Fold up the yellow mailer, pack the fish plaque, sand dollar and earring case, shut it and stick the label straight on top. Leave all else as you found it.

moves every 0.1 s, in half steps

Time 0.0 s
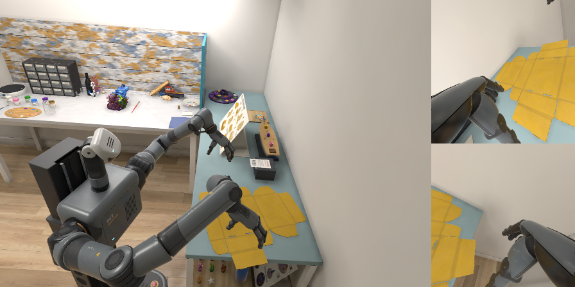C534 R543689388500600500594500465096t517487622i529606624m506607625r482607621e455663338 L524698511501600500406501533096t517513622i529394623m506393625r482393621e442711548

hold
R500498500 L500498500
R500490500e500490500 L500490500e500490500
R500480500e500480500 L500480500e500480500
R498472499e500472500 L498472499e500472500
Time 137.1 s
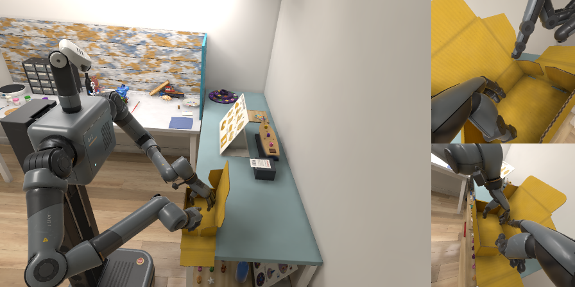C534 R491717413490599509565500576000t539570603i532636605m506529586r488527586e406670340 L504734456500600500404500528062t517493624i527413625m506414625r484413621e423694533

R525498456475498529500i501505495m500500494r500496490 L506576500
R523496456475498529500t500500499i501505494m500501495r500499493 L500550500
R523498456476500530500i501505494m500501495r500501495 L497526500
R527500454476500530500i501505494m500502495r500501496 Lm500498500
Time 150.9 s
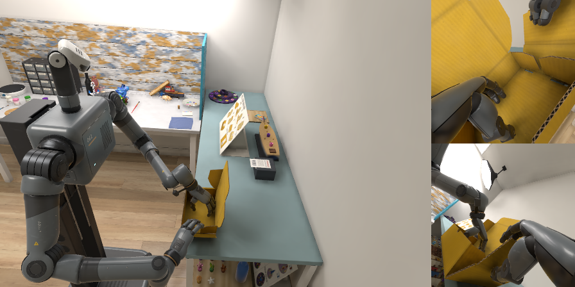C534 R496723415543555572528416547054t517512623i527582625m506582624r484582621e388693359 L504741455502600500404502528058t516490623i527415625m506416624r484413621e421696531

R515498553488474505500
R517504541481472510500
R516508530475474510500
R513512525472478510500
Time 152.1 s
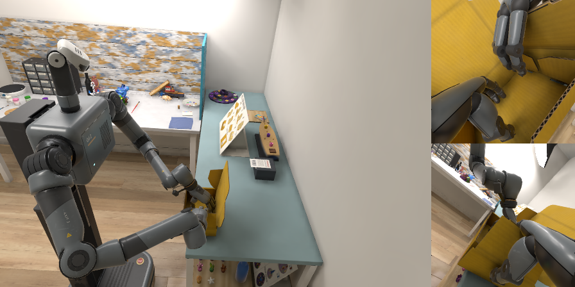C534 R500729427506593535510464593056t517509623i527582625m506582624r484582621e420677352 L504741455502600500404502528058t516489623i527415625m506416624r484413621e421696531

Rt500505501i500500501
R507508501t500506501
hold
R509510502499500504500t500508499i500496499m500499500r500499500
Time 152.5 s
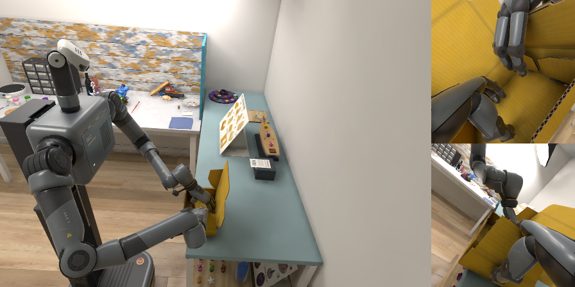C534 R500729427506594535510465593056t517509624i527582625m506582624r484582621e420677352 L504741455502600500404502528058t516490623i527415625m506416624r484413621e421696531

R513512503493496505500t501520497i499489498m500495499r500497500
R517516505485492505500t502533493i499483497m500491498r500495500
R516520506478494507500t502538490i499485497m500491498r500494499
R510522506475500507500t502541489i499489498m500491499r500493499
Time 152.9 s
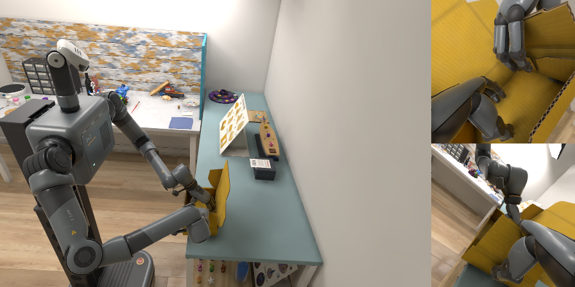C534 R501730427504597523506477597038t517515623i525565622m506574622r485579621e424674353 L504741455502600500404502528057t515488623i527415625m506415624r484413621e421696531

R508524507476502506500t503541488m500491499r500493499
R508526507481502507500t503538488i499493498r500496500
R508526507485502508500r500496500
R508526507488502508500r500496500
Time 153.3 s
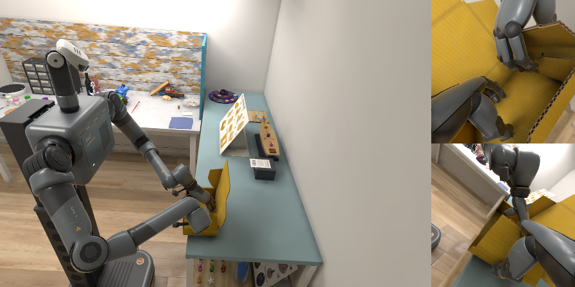C534 R501732425504600507506493600026t517519623i525558621m506565622r485574620e428671353 L504741455502600500404502528057t515488623i527415625m506414624r484413621e421696531

R507522504488500508500
R508518499486498509500r500497500
R509514502491498508500r500497500
Rr500497500
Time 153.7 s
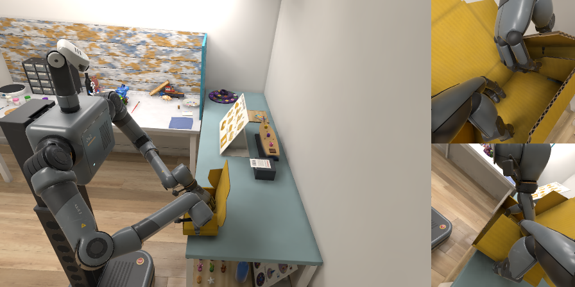C534 R501733424502600494503506600022t518522623i524557620m506565622r485571620e431669354 L504741455502600500404502528057t515488623i527415625m506414624r484413621e421696531

Ri500498500r500497500
Rr500497500
hold
Rr500498500
Rr500500501
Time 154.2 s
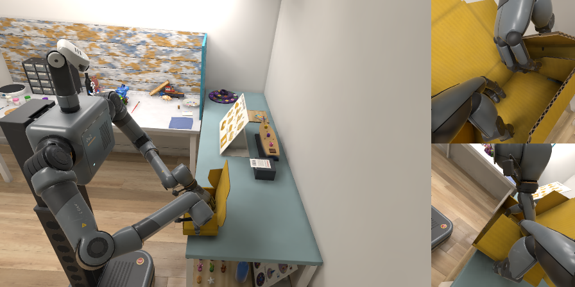C534 R501733424502600493503507600022t518523622i524557621m506565622r486567620e431669355 L504741455502600500404502528057t515488623i527415625m506414624r484413621e421696531

R507514504
Rr500501500
Rr500501500
hold
Rt502531490r500497499
Rr500496499
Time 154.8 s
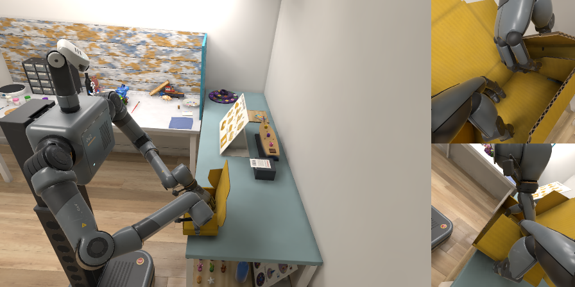C534 R501733424502600493503507600022t518523623i524557621m506565622r485569621e431669355 L504741455502600500404502528057t515488623i527415625m506414624r484413621e421696531

R507512504
R509510502i500497499r500499500
R509508502r500502501
R509506502
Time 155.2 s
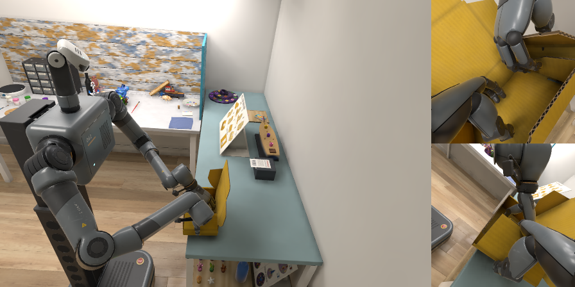C534 R501733424502600493503507600021t518523623i524557621m506565622r486567620e431669354 L504741455502600500404502528057t515488623i527415625m506414624r484413621e421696531

hold
Rr500498499
hold
R509506502503504505500
Rr500498500
hold
R509508502r500499500
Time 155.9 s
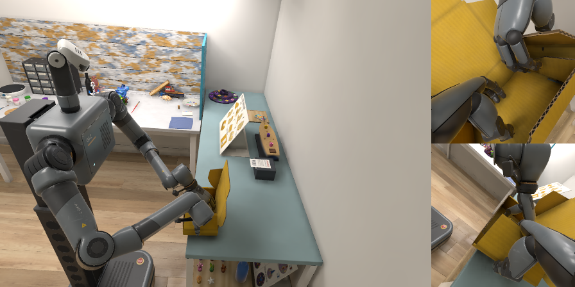C534 R501733424502600494503506600021t518523623i524557621m506565622r486567620e431669354 L504741455502600500404502528057t515488623i527415625m506415624r484413621e421696531

R507512504r500501500
R507516504
R507516504r500499500
Rr500497499
hold
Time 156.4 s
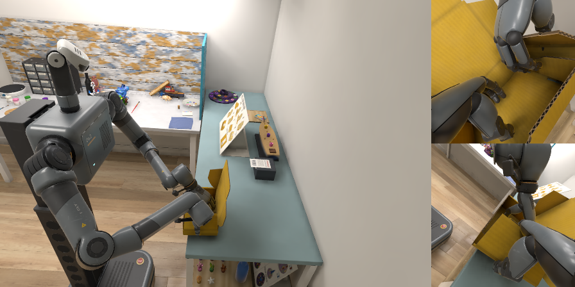C534 R501733424502600493503507600021t518523623i524557621m506565622r486567620e431669355 L504741455502600500404502528057t515488623i527415625m506414624r484413621e421696531

Rt501531489r500499500
R507512504
R507510504
R509508502
R507504501
Ri500496498
Rt502530490
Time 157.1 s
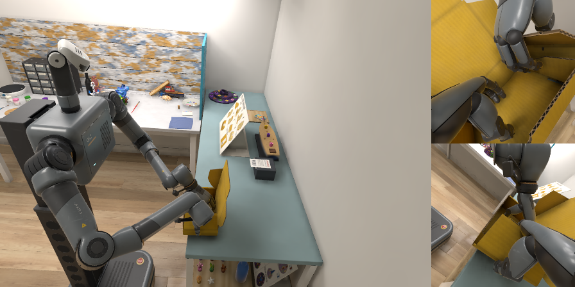C534 R501733424502600494503506600021t517524623i525557621m506565622r486568620e431669354 L504741455502600500404502528057t515488623i527415625m506415624r484413621e421696531

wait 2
R507512504
R509516505
hold
R507516504
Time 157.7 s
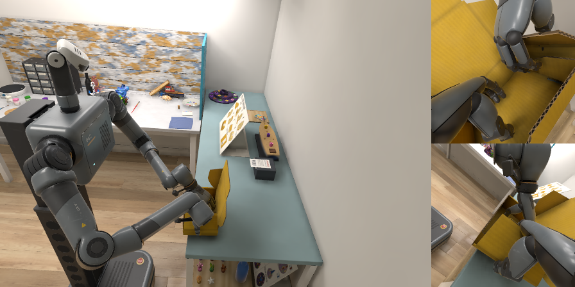C534 R501733424502600493503506600021t518523623i524557620m506565622r486568620e431669355 L504741455502600500404502528057t515488623i527415625m506414624r484413621e421696531

Rt503531489i500499500
hold
R507512504
R507508504i500498499
R507506504
R507504504
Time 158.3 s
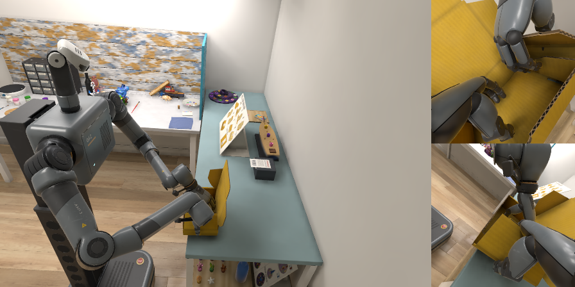C534 R501733424502600493503507600021t518524623i525558621m506565622r486568620e431669354 L504741455502600500404502528057t515488623i527415625m506415624r484413621e421696531

hold
R507504504
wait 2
R507510504
R507516504
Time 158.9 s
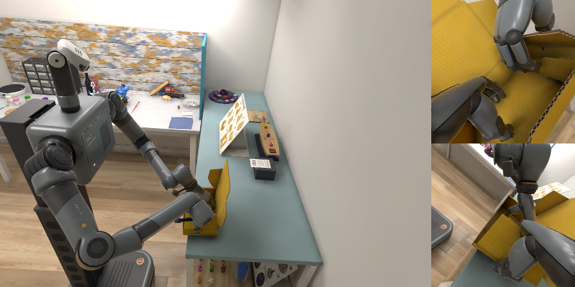C534 R501733424502600494503506600021t518524623i525558621m506565622r486568620e431669354 L504741455502600500404502528057t515488623i527415625m506415624r484413621e421696531

R506516505
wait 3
R507514504
R507510504
R507508504
R507506504
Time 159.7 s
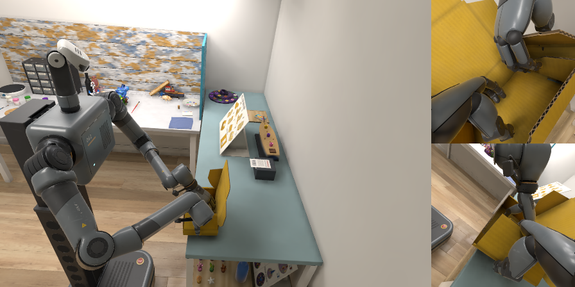C534 R501733424502600493503507600021t518524623i525558621m506565622r486568620e431669354 L504741455502600500404502528057t515488623i527415625m506415624r484413621e421696531

R507504504
R507502504
hold
R507502504
hold
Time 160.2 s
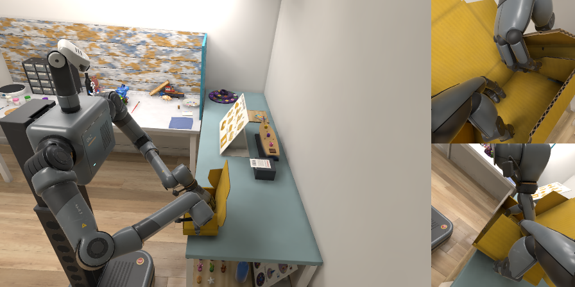C534 R501732424502600493503506600021t518524623i525558621m506565622r486568620e431669354 L504741455502600500404502528057t515488623i527415625m506415624r484413621e421696531

hold
Rt501516496i500499500
Rt500500499i500500501r500499500
Rt500499500i500501500m500501500r500501500
Rt500500499i500502500m500502500r500502500
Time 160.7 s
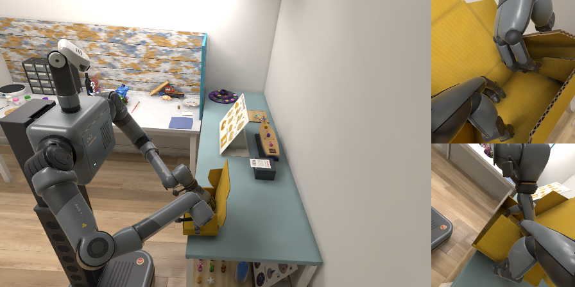C534 R502733424501600494503506600025t518520623i525558621m506565622r486567620e431670354 L504741455502600500404502528057t515489623i527415625m506415624r484413621e421696531

Rt500501500i500503500m500503500r500503500
Rt500501499i500503500m500503500r500504500
Rt500495500i501512502m500510502r499508500
Rt499491500i502517503m500514502r499515500
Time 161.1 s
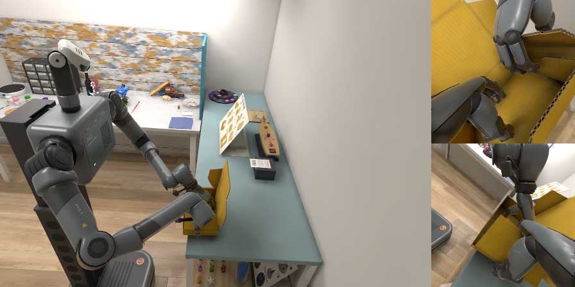C534 R502732424501600494504506600034t518517623i525564622m506570622r485573620e431670355 L505741455502600500404502528057t515489623i527415625m506415624r484413621e421696531

Rt499491501i501516503m500511502r499513500
Rt499496500i501510501r499506500
Rt500500501m500502501r500499501
Rt500502500i500502500
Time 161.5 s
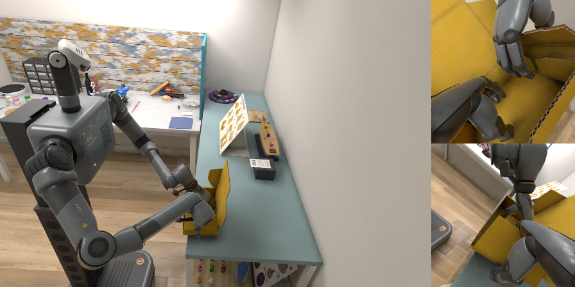C534 R502732424500600495504505600055t517510623i527581624m506581624r484584621e431670355 L505741455502600500404502528057t515489623i527415625m506415624r484413621e421696531

hold
Ri500501500r500499500
R503492500502500501500
R501476498504500501500
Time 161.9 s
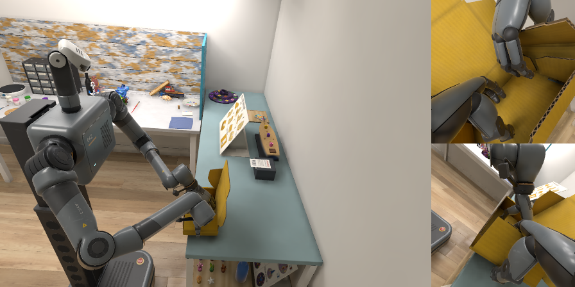C534 R502731424500600496504504600054t517511623i527582624m506582625r484582621e431669354 L505741455502600500404502528058t515489623i527415625m506416624r484413621e421696531

R503464497506500500500
R503460497506500500500e498482485
R501456493508502499500
R501450487511506499500t500501500
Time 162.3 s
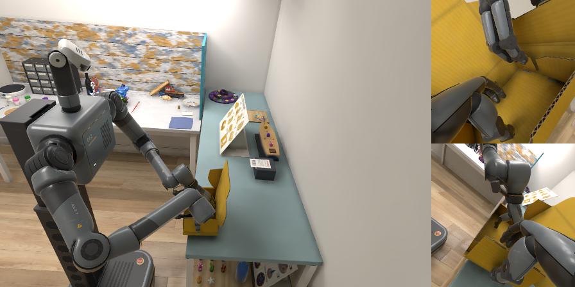C534 R502723424501600500505499600055t517511623i527582624m506582625r484582621e430666351 L505741455502600500404502528058t515489623i527415625m506416624r484413621e421696531

R499446477516510500500
R497444470518514500500
R493452465521518497500
R490468460524520494500
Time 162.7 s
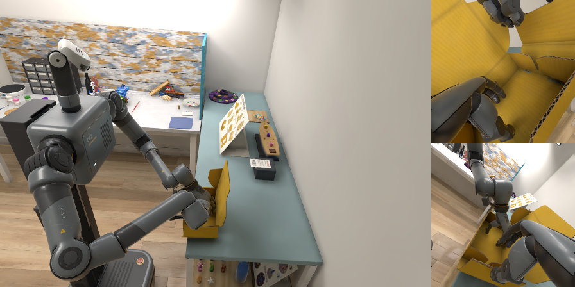C534 R500709417505599516517484597054t517511623i527582624m506582625r484582621e422664343 L505741455502600499404502528058t515489623i527415625m506416624r484413621e421696531

R489484455525522493500
R486496453525524490500
R486504453525524490500
R484508454525524490500e425502479
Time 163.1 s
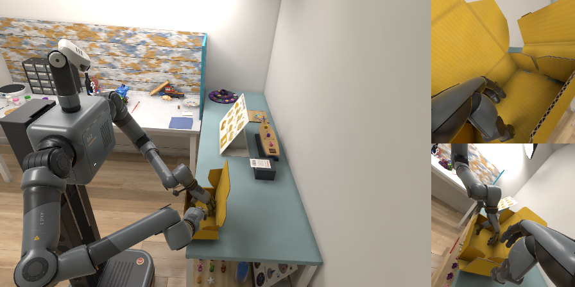C534 R497708407517593532531464588054t517511623i527582624m506582625r484582621e405664336 L505741455502600500404502528058t515489623i527415625m506416624r484413621e421696531

R486508456525524490500
R486506456524524491500
R484508457524522491500
R484508457525522490500
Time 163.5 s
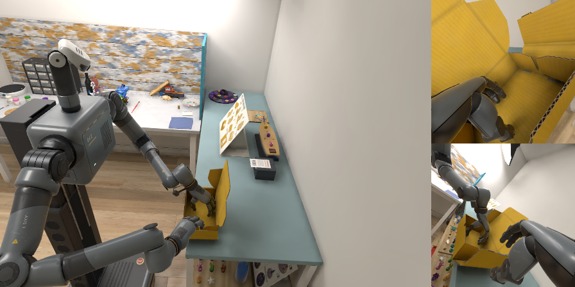C534 R493708398530584545542446573054t517511623i527582624m506582625r484582621e389666335 L505741455502600500404502528058t515489623i527415625m506416624r484413621e421696531

R484508454525524490500
R484508454525524490500
R489506467518518492500
R496504486
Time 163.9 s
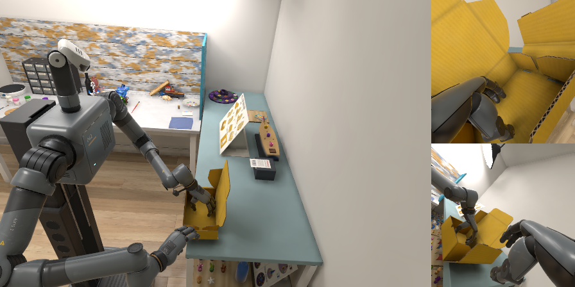C534 R490709391543575551548433558054t517511623i527582624m506582625r484582621e374674340 L505741455502600500404502528057t515489623i527415625m506415624r484413621e421696531

R503504497
hold
hold
R513548503508500494500e509540529
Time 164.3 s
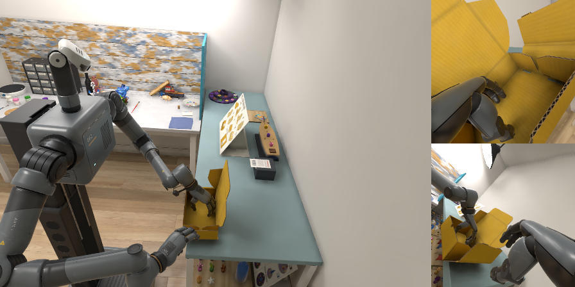C534 R490709390543574551548433557054t517511623i527582624m506582625r484582621e374674341 L505741455502600500404502528058t515489623i527415625m506416624r484413621e421696531

R520592507516500488500e521578564
R522596517516496488500e532576570
R520576526514492491500e540554554
R518552534511488494500e544534538
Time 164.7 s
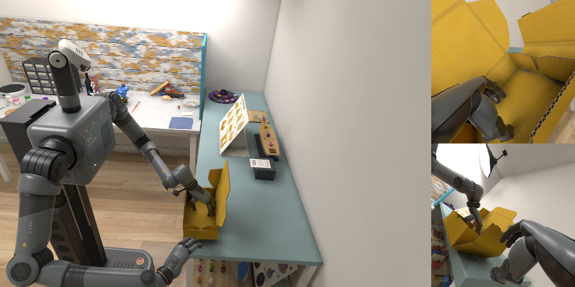C534 R494729395547563562538422550054t517511623i527582624m506582625r484582621e381689354 L505741455502600500404502528058t515489623i527415625m506416624r484413621e421696531

R517530541507486495500
R514504547505486497500
R512484553507484495500
R511478555507482495500
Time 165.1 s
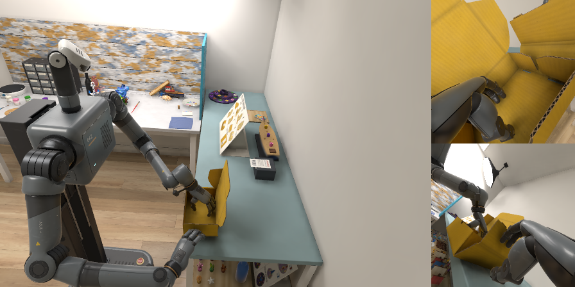C534 R497728406542557570529418549054t517511623i527582624m506582625r484582621e389693359 L505741455502600500404502528058t515489623i527415625m506416624r484413621e421696531

R511480557505482497500
R512486559504482498500
R511492560502480501500i500501501e542498507
R511492555492480503500
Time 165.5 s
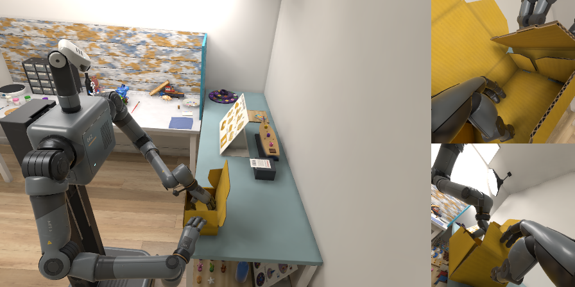C534 R498725418533555576522417551054t517511623i527582625m506582625r484582621e397693361 L505741455502600500404502528058t515489623i527415625m506416624r484413621e421696531

R510492546481480507500
R511498536474480509500
R512502526469480508500
R511506521467482508500
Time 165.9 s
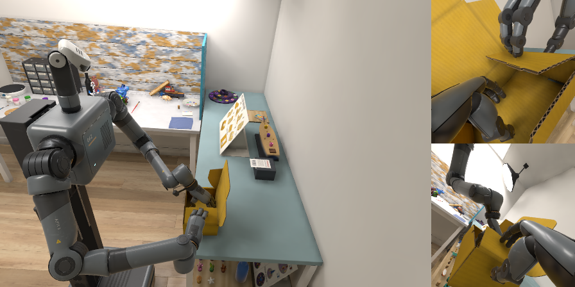C534 R500725426517572567516431570054t517511623i527582625m506582625r484582621e407689358 L505741455502600500404502528058t515489623i527415625m506416624r484413621e421696531

R510510516467484508500i500500499
R509514514465486507500i500499499
R509514511463488505500
R509516508463488505500
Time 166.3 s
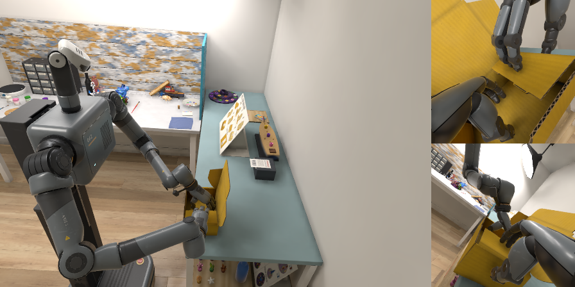C534 R501728428507588547511453587054t517511623i527581624m506582624r484582621e416683355 L505741455502600500404502528058t515489623i527415625m506416624r484413621e421696531

R509518505466488505500
R506514502479492503500e528480498
R504506501
hold
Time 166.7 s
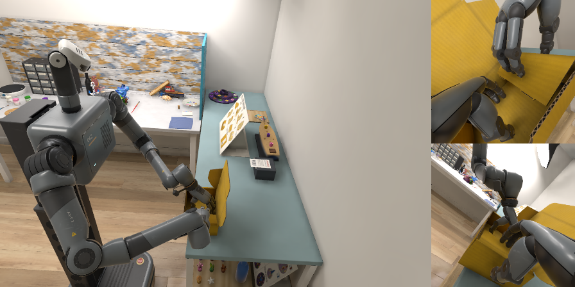C534 R502730428503593536507464593054t517511623i527581624m506582624r484582621e422678355 L505741455502600500404502528058t515489623i527415625m506416624r484413621e421696531

hold
hold
hold
R510508504490496502500t500506500i499494500r501494500
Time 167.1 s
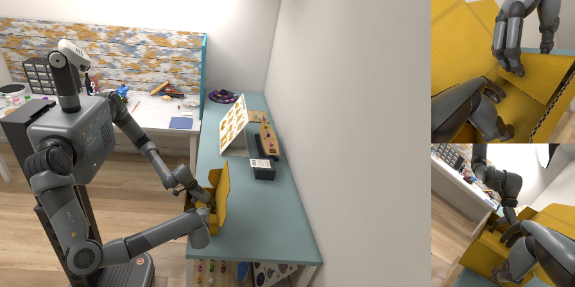C534 R502730428503594535507465593054t517512623i527581624m506583625r484582621e422678355 L505741455502600500404502528057t515489623i527415625m506415624r484413621e421696531

R513512506479492503500t500512500i499489500r501489500
R513514506475494502500t500512500i500495500r501488500
R509514502473498500500t500510500i500503500r501488500
R504514501473500500500t500504500i500497500m500498500r500499499
